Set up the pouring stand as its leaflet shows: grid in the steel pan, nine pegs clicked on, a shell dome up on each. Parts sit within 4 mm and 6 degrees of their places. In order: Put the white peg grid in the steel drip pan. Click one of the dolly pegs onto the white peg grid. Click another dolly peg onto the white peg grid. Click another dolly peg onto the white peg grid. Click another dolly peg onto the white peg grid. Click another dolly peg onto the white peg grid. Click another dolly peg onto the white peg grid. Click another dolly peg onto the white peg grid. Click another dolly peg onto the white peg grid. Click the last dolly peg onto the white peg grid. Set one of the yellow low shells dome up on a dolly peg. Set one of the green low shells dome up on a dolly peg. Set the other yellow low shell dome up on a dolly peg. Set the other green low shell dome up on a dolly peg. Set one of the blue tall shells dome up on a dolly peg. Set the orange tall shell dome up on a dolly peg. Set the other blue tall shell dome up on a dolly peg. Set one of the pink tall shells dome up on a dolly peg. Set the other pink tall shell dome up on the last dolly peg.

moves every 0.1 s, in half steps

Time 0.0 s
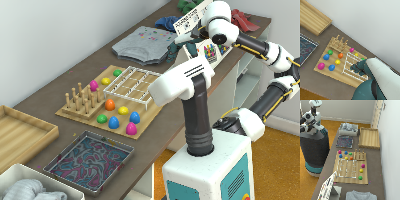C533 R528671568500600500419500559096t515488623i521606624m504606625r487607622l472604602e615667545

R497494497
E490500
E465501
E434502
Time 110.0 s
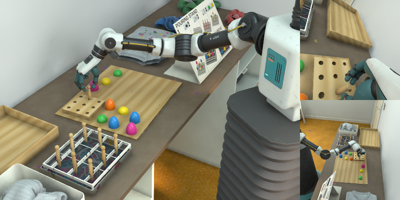C533 R435732624500600500412500452025t515527624i524567625m506567625r490540566l479539559e536687629

hold
hold
hold
Rt500504500i500496500m500496500
hold
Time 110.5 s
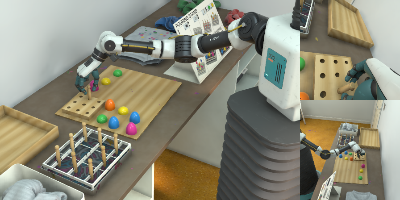C533 R436734624500600500412500452024t515528624i524566625m506566625r490540566l479539559e536688629

Ri500495500m500496500
Rt500503500i500495500m500496500
Rt500503500i500495500m500496500
Rt500503500i500495500m500496500
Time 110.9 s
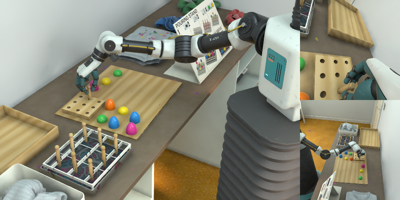C533 R436734624500600500412500452013t515532624i524559625m506560625r490540566l479539559e536688629

Rt500503500i500495500m500496500
Rt500503500i500495500m500496500
Rt500503500i500495500m500496500
Rt499500500m500501500
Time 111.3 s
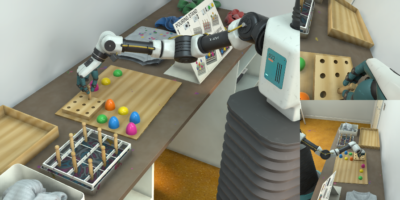C533 R436734624500600500412500452007t515534624i524554626m507556625r490540566l479539559e536688629

Rt500506498i499497499m500498499r500500499
Rt501513495i498495497m499495497r500500497l500500498
R504492499t502515495i498495497m499493497
R504472499t502510497i499496498m499495498r500500497l501500497
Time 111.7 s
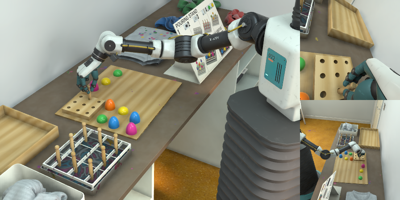C533 R436734624500600500412500452004t515536623i524554625m506557625r490540564l479539558e536688629

R503450497t502510497i499494498m500494498r500500497
R502434483500498500500r500500497l501501498
R504432464500496498500t501511497m500494497r500500497l500500498
R505440431500492498500r500500497l500500498
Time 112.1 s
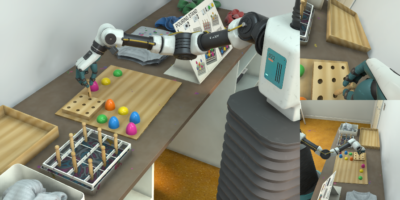C533 R435723621500600500413500451004t516536624i524553625m506556625r490540560l479540555e535685630

R509452404499488496500l500500498
R510460383499488496500t501512496m500494497r500501498l500501498
R511462378502490498500i498494498l500501498
R516460380502490498500t501513495i498493497m500493497r499501499
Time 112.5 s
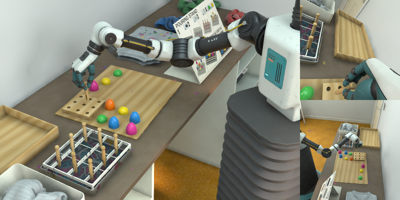C533 R437715600502600500417502445004t516536624i524553625m506556625r491540558l479540552e531690621

R518458381500490500500r499501499l500501499
R520454383500492502500t501515495i498492497l500501499
R525452384501494504500i498493497m499492496r500501499
R527448383501496504500r500501499
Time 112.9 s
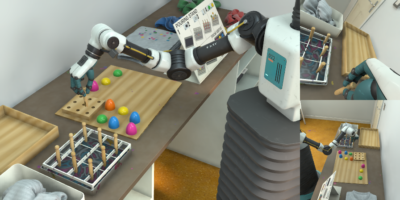C533 R440707577501600500420501440003t515537624i524553625m506556625r490541557l478541551e527695605

R529452385501498504500t501514495r500502499
R527468383501502504500
R524490382499506504500
R519522387497512505500
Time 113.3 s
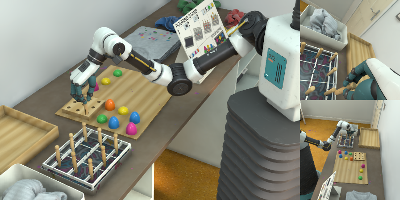C533 R444702555498600501419499441003t515537624i524553625m506556625r490543556l478542551e526698584

R514548392495514505500
R514568409495514503500
R513570421497514503500
R512564446498510502500
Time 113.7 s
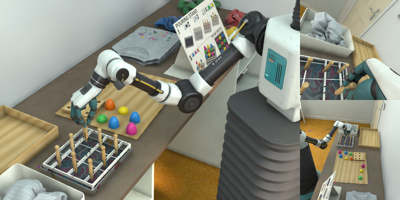C533 R446713536496600498414496449003t515537624i524553625m506556625r490543556l478542551e534705567

R510552465498506502500
R507532484
hold
hold
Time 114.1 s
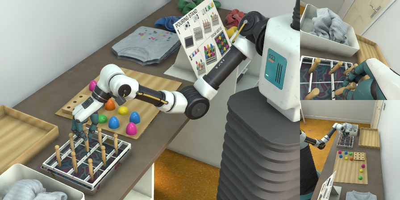C533 R446721531495600497413495451003t515537624i524553625m506556625r490543556l478542551e538707564

hold
R504498499502502502500
R503500497504506501500
R505502495505508503500
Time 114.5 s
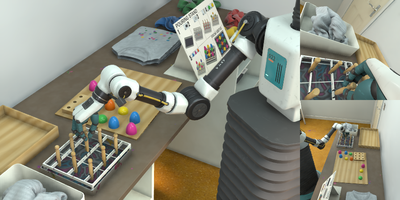C533 R447722531495600499412495453003t515537624i524553625m506556625r490543556l478542551e539708563

R505502495505508503500
R506502499
R504504499
R502506500
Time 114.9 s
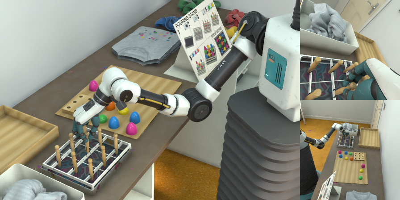C533 R447723531494600501410495456003t515537624i524553625m506556625r490543556l478542551e540708561

R502508500
R502508500
R502508500
hold
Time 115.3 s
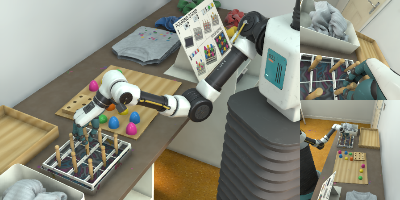C533 R447725531494600501410495456003t515537624i524553625m506556625r490543556l478542551e541709562

hold
hold
R504504499
R504510499
R503516497
